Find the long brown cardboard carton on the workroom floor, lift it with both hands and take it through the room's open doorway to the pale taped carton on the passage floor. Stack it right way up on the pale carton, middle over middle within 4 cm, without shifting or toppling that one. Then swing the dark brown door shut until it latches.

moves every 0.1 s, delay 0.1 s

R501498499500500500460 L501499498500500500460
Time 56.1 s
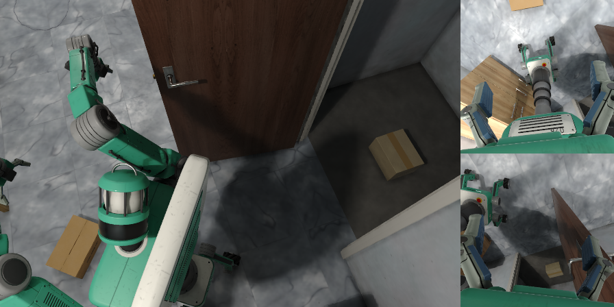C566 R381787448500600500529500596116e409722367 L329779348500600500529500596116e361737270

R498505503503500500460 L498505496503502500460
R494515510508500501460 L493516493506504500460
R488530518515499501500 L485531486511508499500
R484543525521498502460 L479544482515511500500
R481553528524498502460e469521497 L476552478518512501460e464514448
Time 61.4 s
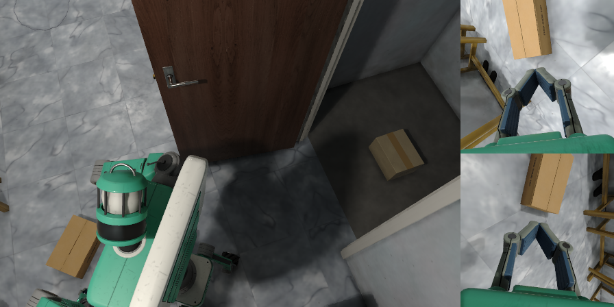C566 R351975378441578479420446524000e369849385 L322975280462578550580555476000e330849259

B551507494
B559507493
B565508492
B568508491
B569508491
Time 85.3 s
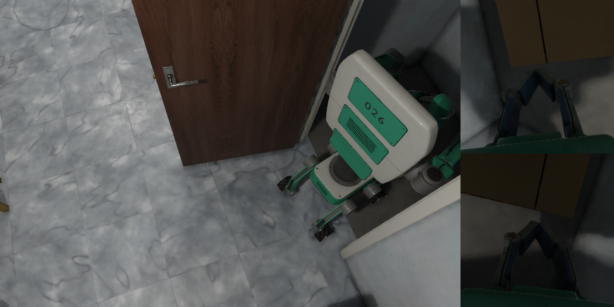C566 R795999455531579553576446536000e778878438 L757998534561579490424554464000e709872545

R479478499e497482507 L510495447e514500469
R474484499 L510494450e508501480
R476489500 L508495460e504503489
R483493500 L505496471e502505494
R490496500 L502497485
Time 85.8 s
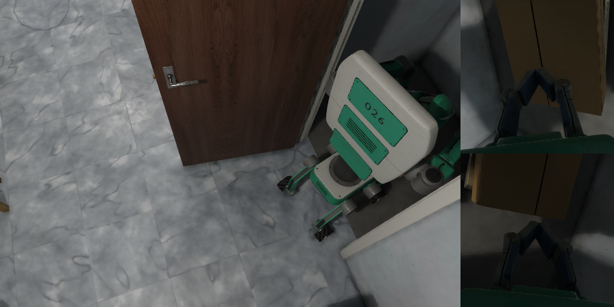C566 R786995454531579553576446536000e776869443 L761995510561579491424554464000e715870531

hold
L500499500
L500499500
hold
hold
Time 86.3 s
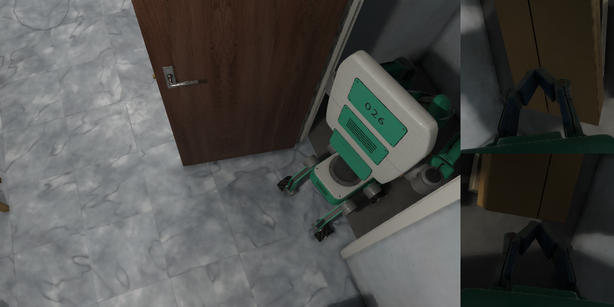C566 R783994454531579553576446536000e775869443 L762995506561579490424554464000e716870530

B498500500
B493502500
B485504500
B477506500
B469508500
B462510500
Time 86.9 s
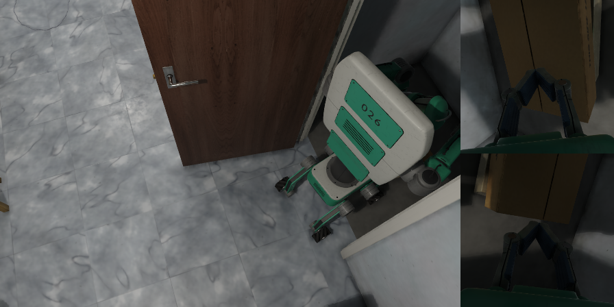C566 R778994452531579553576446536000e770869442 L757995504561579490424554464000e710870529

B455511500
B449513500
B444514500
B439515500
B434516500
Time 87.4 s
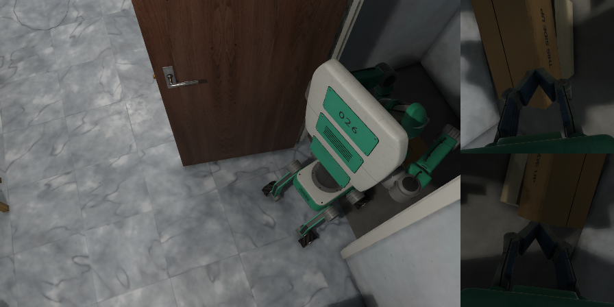C566 R752994443531579553576446536000e740869431 L731995495561579490424554464000e681870518

B431517500
B429518500
B428518500
B427518500
B427518500
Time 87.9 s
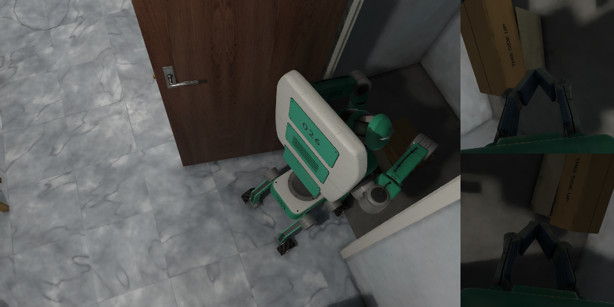C566 R720994432531579553576446536000e712869421 L699995484561579490424554464000e653870508

B428518500
B430518500
B433517500
B437516500
B441515501
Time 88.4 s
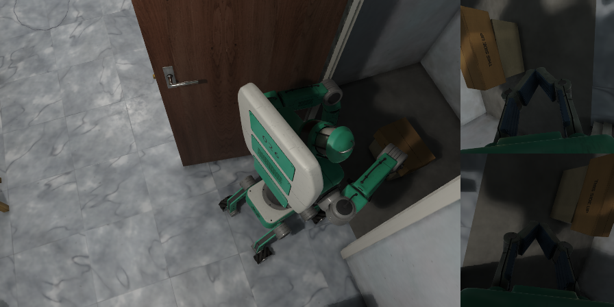C566 R681994419531579553576446536000e670869407 L660994470561579490424554464000e611870494

B446513501
B452512500
B458511500
B465509500
B473507500
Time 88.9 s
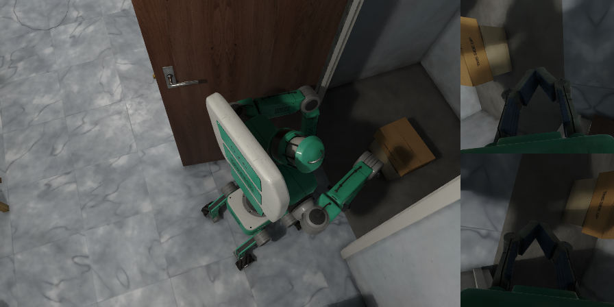C566 R656994410531579553576446536000e647869399 L635995462561579490424554464000e587870486

B481505500
B488503500
hold
B496499499
B491499497
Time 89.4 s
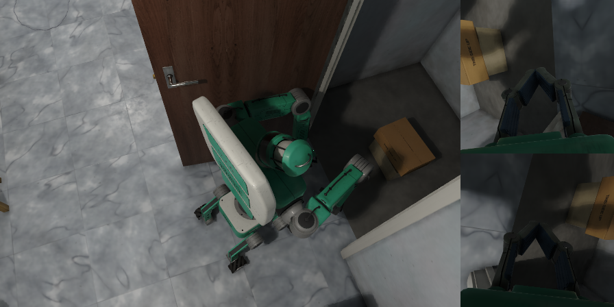C566 R649994408531579553576446536000e641869397 L628994459561579490424554464000e582870484

B484499495
B478499493
B471498491
B465498489
R499498500 B460497487
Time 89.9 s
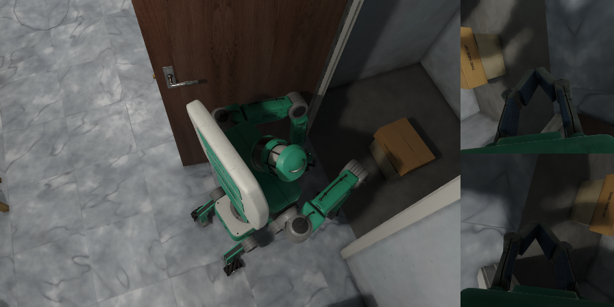C566 R643994400532579553577446535000e634869389 L623995452560579489423554465000e576870477

B455497486
B450497485
B445497483
B440497481
B436496480
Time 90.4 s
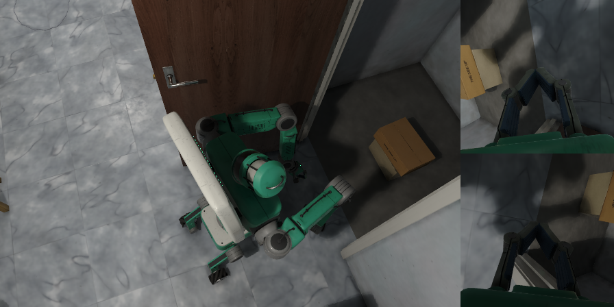C566 R623994380534579551578446530000e615869370 L606995433560579486422554469000e561870461

B433496479
B431496478
B427496477
B425496477
B424496477
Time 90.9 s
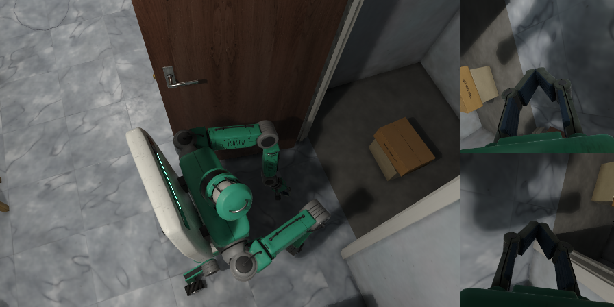C566 R594994353538579548581446524000e584869343 L581995407558579482419554475000e538870438

B423496476
B422496475
B422496476
B423496476
B424496476
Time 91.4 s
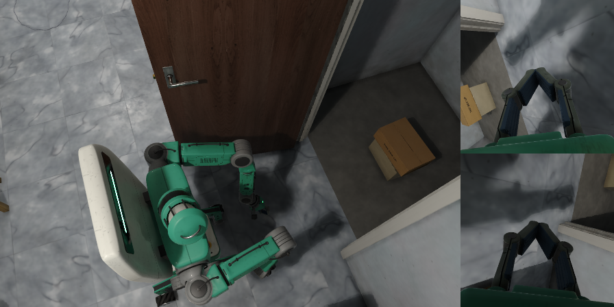C566 R557994324542579545582446517000e547869316 L549995379557579477418554482000e509870414

B426496477
B428496478
B430497478
B433497479
B437497480
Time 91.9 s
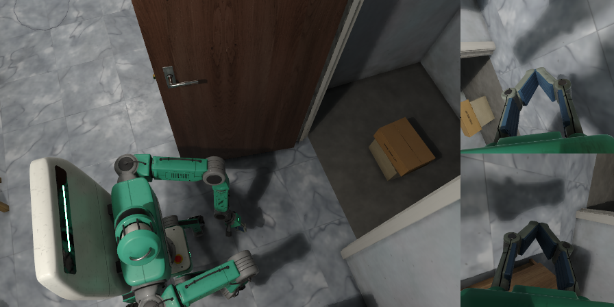C566 R521994300546579541583446510000e510869293 L517995356555579472417554489000e480870394

B441496481
B445496483
B450497485
B455497486
B461498487
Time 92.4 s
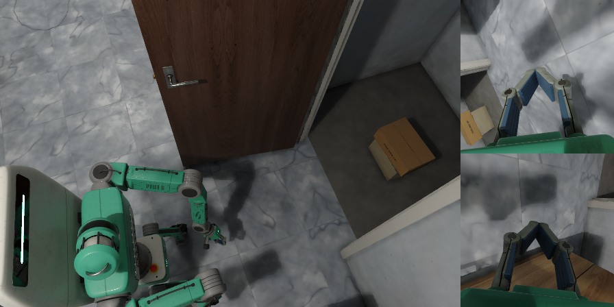C566 R490994284549579538584446505000e479869277 L490994339553579469416554495000e456870380

B466498489
B472498491
B478498493
B484499495
B491500497
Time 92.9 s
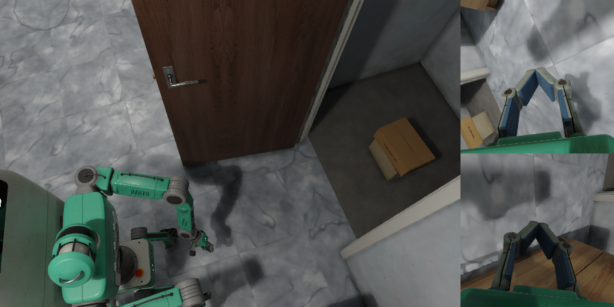C566 R472994275550579536584446502000e460869268 L474995330552579466416554498000e441870372

hold
hold
hold
hold
L494493511500500499500
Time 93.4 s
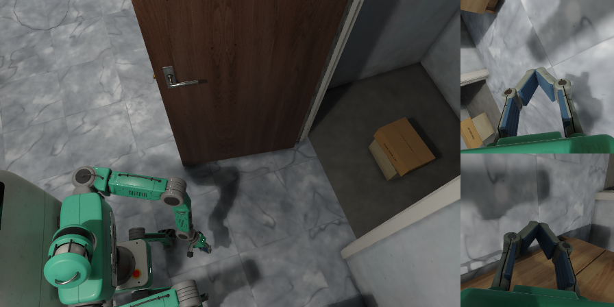C566 R471994274550579536584446501000e459869268 L473995330551579466416554498000e440870371

L487488524501501497500
L479481540501502496500
L473477549501502495500
L471475556501502494500e500482544
Re500501500 L470475556502503494500e497484545
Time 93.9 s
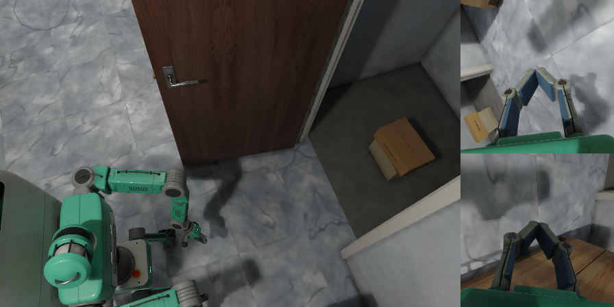C566 R471994274550579536584446501000e459869268 L465988344555577466419558501000e441864381

L470475556502503494500
L470474556501503494500
L470474556501502494500
L470474556501502494500
L470474556502502494500e484486544
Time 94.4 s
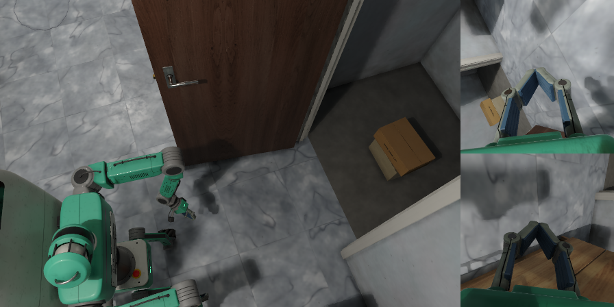C566 R471994274550579536584446501000e459869268 L451975373561572466425566506000e438855403

L470474556502503494500
L469475556502503494500
L470475556501502494500
L470474556501502494500
L470474556502503494500
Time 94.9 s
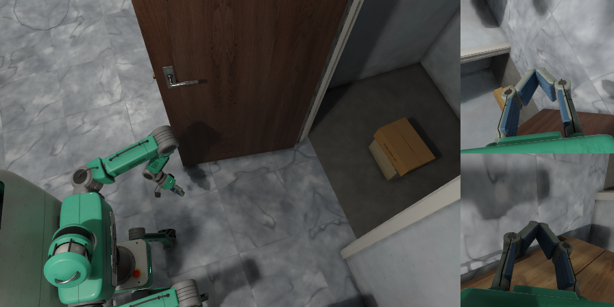C566 R471994274550579536584446501000e459869268 L436962402567566465433573511000e429847424

L470474556502503494500
L470474556502502494500
L469474557502502494500
L470474556502503494500
L471475557502503494500
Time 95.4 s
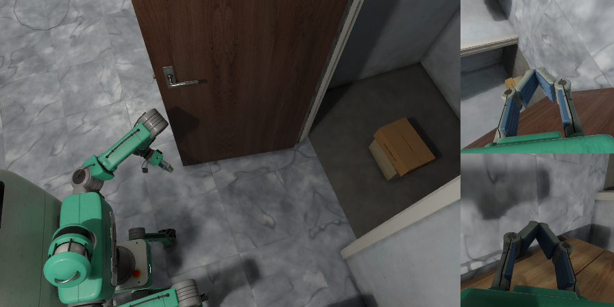C566 R471994274550579536584446502000e459869268 L421949431572560464441580515000e417841439

L473476558502502494500
L475480561502502494500
L478484562502502494500
L482488565502502494500
L484490565502502494500
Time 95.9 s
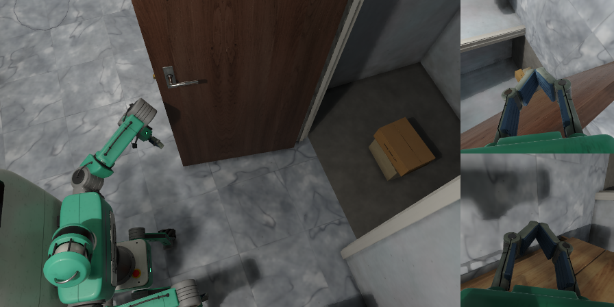C566 R471994274550579536584446502000e459869268 L407939465576553462451585520000e401842454

L486492562
L488493558
L491493553
L495493549
L506494545
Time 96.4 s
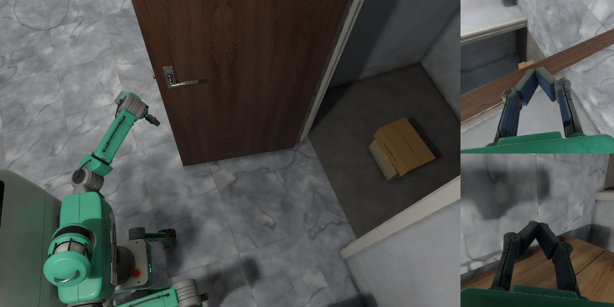C566 R471994275550579536584446502000e459869268 L402936493577550461455587522000e390848462

L519495541
L533496531
L542496521
L548496512
L548497506
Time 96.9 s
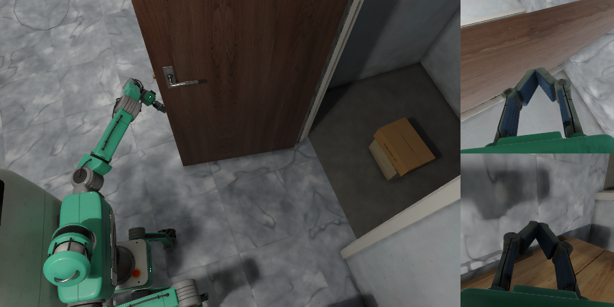C566 R471994274550579536584446502000e459869267 L413935511577550460455587522000e384856465

L542498498
L534498491
L523498487
L514497487e509493495
L506498491
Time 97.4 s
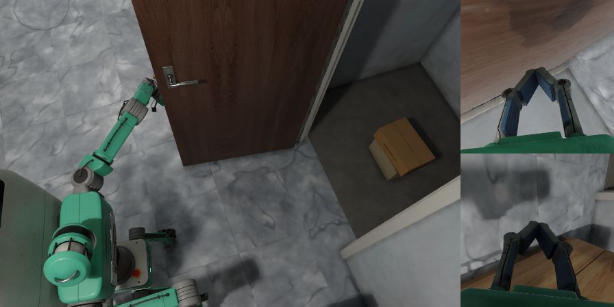C566 R471994274550579536584446502000e459869267 L432934510578550461455587522000e392857462

L502497496
hold
hold
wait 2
L499498499
L498498498
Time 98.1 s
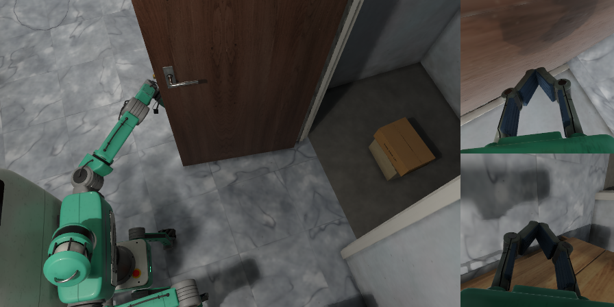C566 R471994274550579536584446501000e459869267 L434934508578550461455587522000e393855461

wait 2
L500497499
hold
R501494502502501500500 L501497493
R504485505505504499500 L504496482
R507477508507506498500 L506494473
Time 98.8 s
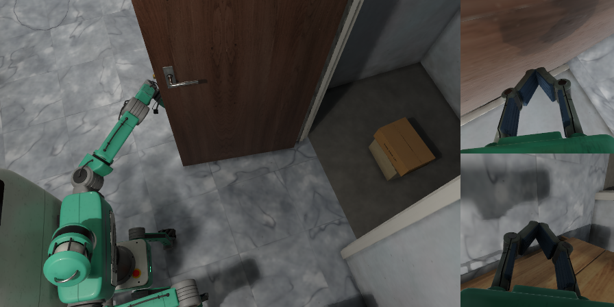C566 R471994275550579536584446501000e459869267 L434934507578550462455587522000e394854461

R509475509507506498500 L507493469
R508475510507506499500 L509491464500500500500
R508475509508507499500 L514487453499500499500
R508475508508507498500 L520483446499499499500
R508475509508506498500 L526482441
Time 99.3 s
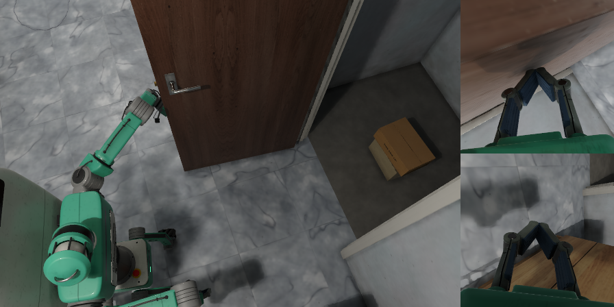C566 R475982280556573539582445485000e460860265 L438932490578550463455587522000e403842453

R508475510507506498500 L531481440500499499500
R508475510508506499500 L534482441e519472467
R508475509508506499500 L536483444499499499500
R508475509508506498500 L538482446
R507475509507506498500 L541482448499499499500
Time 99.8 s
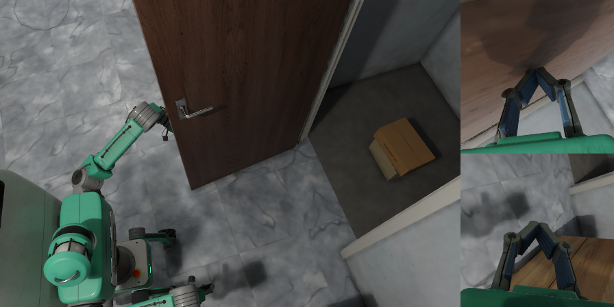C566 R479969284563565542578446468000e460851262 L454923461580548465456588520000e413825435

R507475509507506498500 L543482449499499499500
R507474508507507498500 L544482451499499499500
R507474509508507499500e499485491 L545481452499499499500
R507474508508506499500 L546480453500498498500
R507474507508506498500 L546481453
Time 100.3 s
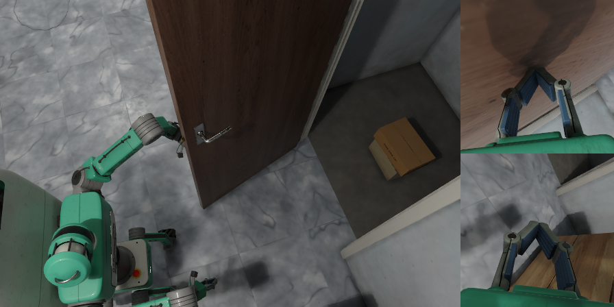C566 R484956290570557542571449451000e459840258 L478914432582547466457589518000e421813411

R506474508507506498500 L547481453500498499500
R505474508507506498500 L547481454499498499500
R504473507508506498500 L547480454
R505473506508507498500 L547481455500499498500
R504473506508507499500 L548481454500498498500
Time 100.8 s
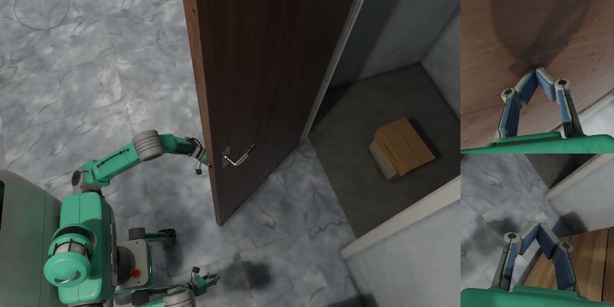C566 R486944293576550541564454439000e458834256 L500907411583546468457589516000e424810394

R504473506507506499500 L548481455
R504473506507506498500 L549480456500498499500
R503473506508506498500 L550481458500498499500
R502473505508506498500e497489491 L551482459499498498500
R502472505507506498500e496488491 L552481461e510517499
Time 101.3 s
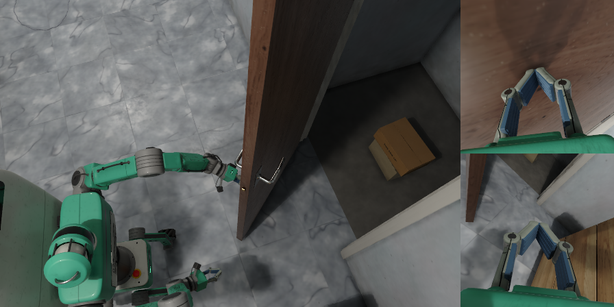C566 R489931297582543538555461426000e455826254 L525898388585544470458590515000e426812378

R502472505507507498500 L554482464500498499500e513521507
R501472504507507498500 L557481469500498499500e515529507
R501474503507506499500 L552483474500498499500
R500479503506505499500 L544485482500498498500
R500481503505504499500 L537487489e516540497
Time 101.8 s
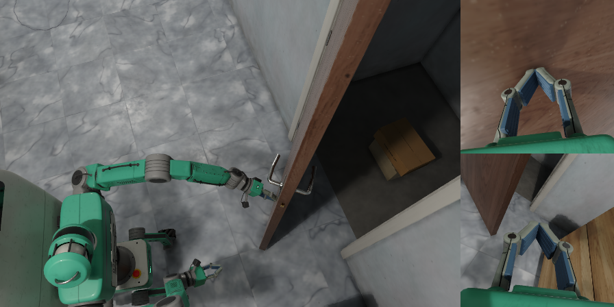C566 R490916299587536533544471415000e452818249 L555889368586543472459590512000e434827378

R499481503505504498500 L524491495e512532496
R500476503506505498500 L498496502500499499500
R498473503507506498500 L470500510
R498472503507506498500 L450502514
R498474502507506499500 L441505516
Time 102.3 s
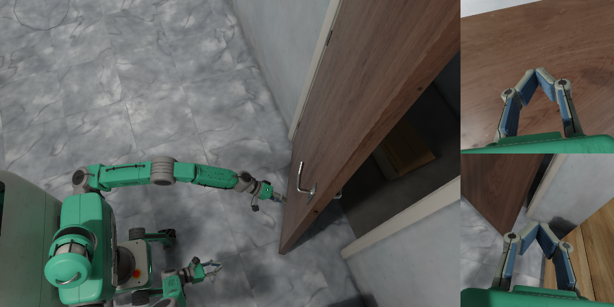C566 R490906300591531529536478409000e449814248 L559887367587541473460591511000e434827379

R500473502507506499500 L436507519
R499472503507506498500 L435507521
R499472504507506498500 L434507521
R499472504507506498500 L434507521e481475506
R499472503508507498500 L434506520e481476520
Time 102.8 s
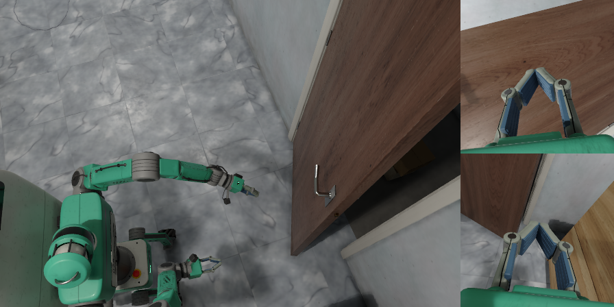C566 R490893302594526522526489404000e445807245 L527890376587541474461591511000e422807374

R499473502507506498500 L437506519e483480522
R499478502506505499500 L449505515e488487514
R499484502504504499500 L463504510e493493508
R499492501 L481501506e497497506
L493500503
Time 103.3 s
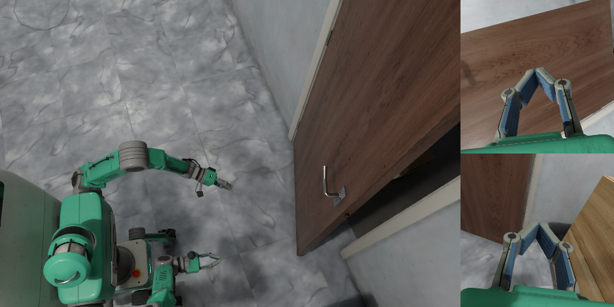C566 R489882303596521515516499401000e442803243 L499893385587541474461591512000e414797380

hold
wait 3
L499499500
R499498499
L499499500
hold
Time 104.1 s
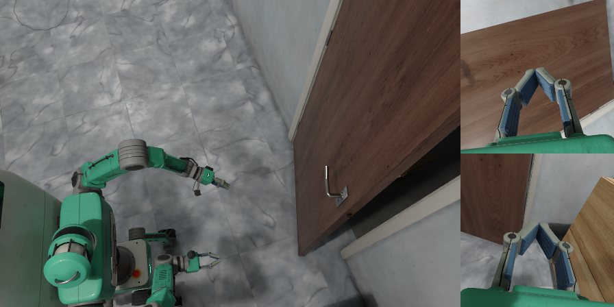C566 R489881303597521515516499401000e442802244 L498894386587541473460591512000e414797381

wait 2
B505502501
B513504503
B524507505
B533509508
B541512510
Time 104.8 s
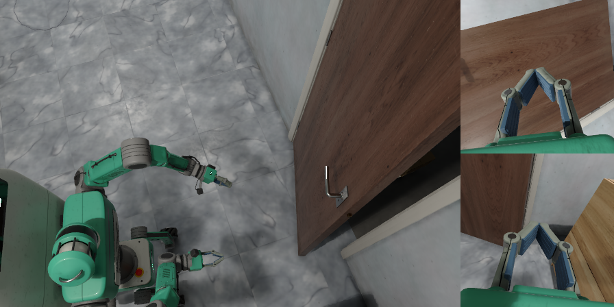C566 R494881306597521516516500401000e447802246 L501894388587541474460591511000e418797384

B548514512
B555516513
B561518514
B566519515
B568520516
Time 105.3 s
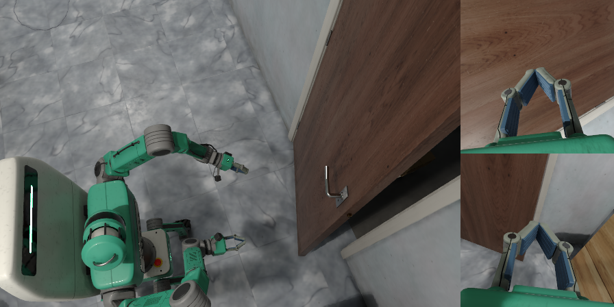C566 R521881326596521520521500402000e480802266 L525894409589541478460591509000e444797402

B570521517
B570521517
B569521516
B566520515
B563518515
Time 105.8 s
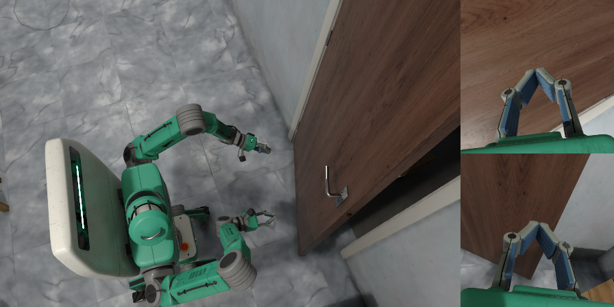C566 R553881352594521526527500404000e516802290 L552894435590541484459591507000e472797423

B558516514
B552515512
B544513510
B536511509
B528508507
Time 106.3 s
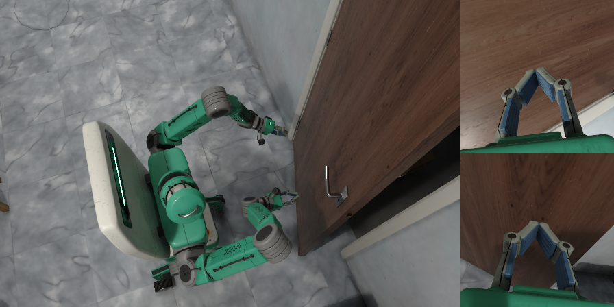C566 R575881372593521530531499405000e537802306 L570894455590541487459591505000e488797437

B518505504
B509502502
hold
hold
hold
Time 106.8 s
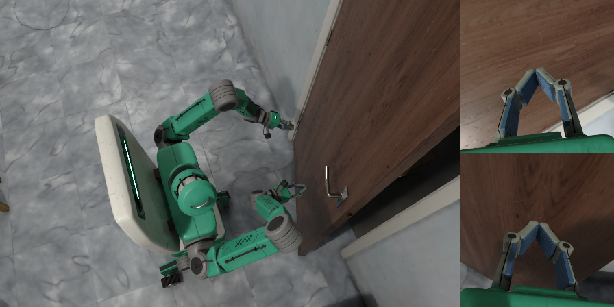C566 R582881379593521531532499405000e545802312 L576894461590541488459591505000e494797443

hold
R498487498500502500500
R497474496500503500500
R496459495500505500500
R495449494500507500500
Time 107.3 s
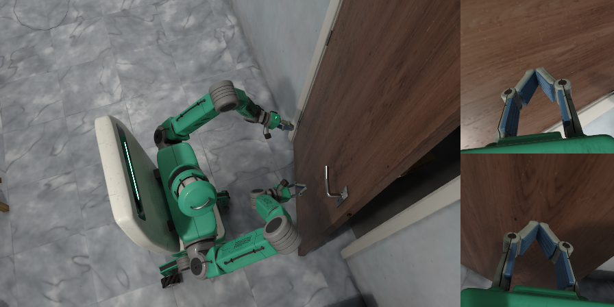C566 R582876378593521529530499405000e542799310 L576894461590541489459591505000e494797443

R494443494500508500500e473473477
R494442493500508500500e473477477
R495443493501508500500e474480479
R495443494501508500500e473482482
R494442493500508500500e477486483
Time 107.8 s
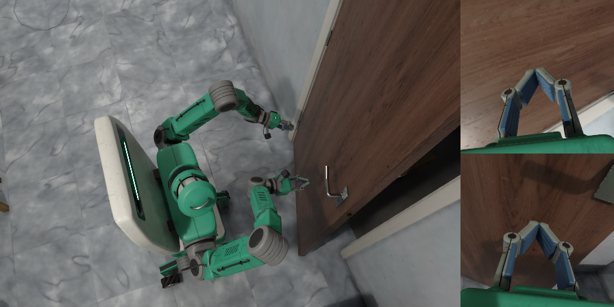C566 R579849375596521517517500402000e528786299 L576894461590541488459591505000e494797443

R495443493500508499500e490494483
R498443493500508499500e503502483
R505447493500508500500e507505488
R521458494500508500500e508505495
R536472495500506499500e511507501
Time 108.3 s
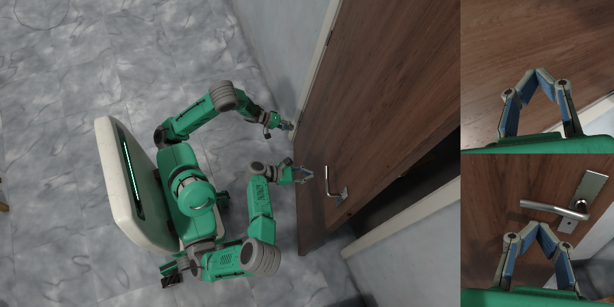C566 R578821372598521503503500400000e523783289 L576894461590541489459591505000e494797443

R544490497500504499500
R543500498
R537505499
R532506499500499499500
R529509499500497499500
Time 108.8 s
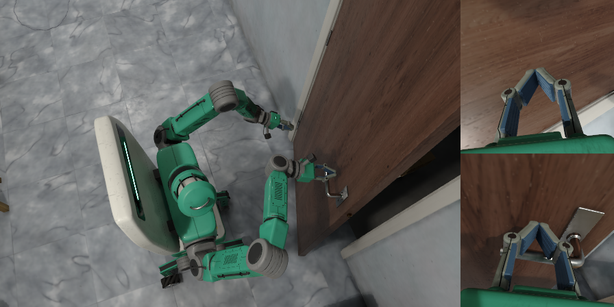C566 R598815370598521497497500400000e529787290 L576894461590541489459591505000e494797443

R529512500499496499500
R529515500494495500500
R531519501488495500500
R529516500484495499500
R527514500482495499500
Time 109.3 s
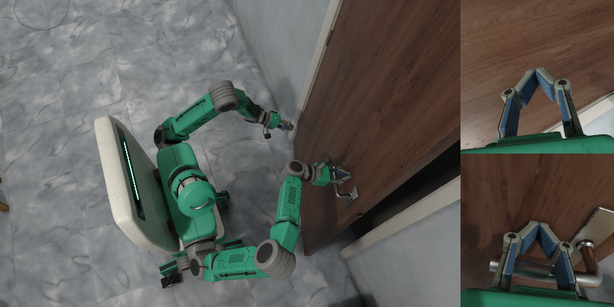C566 R613821370598521501503492400000e536792290 L576894461590541489459591505000e494797443

R527512500482494498500
R528513500482494498500
R528514499482495498500
R528512499482495497500
R529510500486495497500
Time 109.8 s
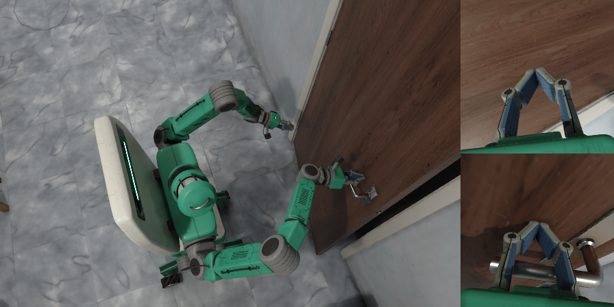C566 R628828370598519504511460409000e540795294 L576894461590541489459591505000e494797443

R529508501491495498500
R529505503496495499500
R529503504499494500500
R527502504500495500500
R525502504501496499500
